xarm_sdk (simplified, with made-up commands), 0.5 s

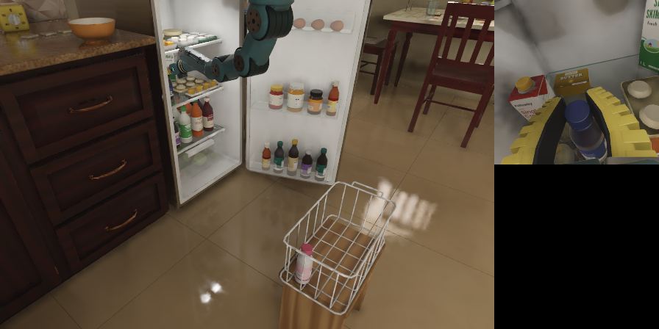R 546 -481 663, 85 -37 -37, -40 -92 0, 25. Base. Camera -95 993 1133, 13 -83 -54, -99 -16 1
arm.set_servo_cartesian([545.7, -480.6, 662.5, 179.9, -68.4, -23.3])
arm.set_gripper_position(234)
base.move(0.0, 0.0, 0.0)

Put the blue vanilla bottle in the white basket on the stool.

arm.set_servo_cartesian([538.2, -477.2, 668.1, 179.9, -68.3, -23.3])
arm.set_gripper_position(17)
base.move(-0.1, 0.0, 0.0)
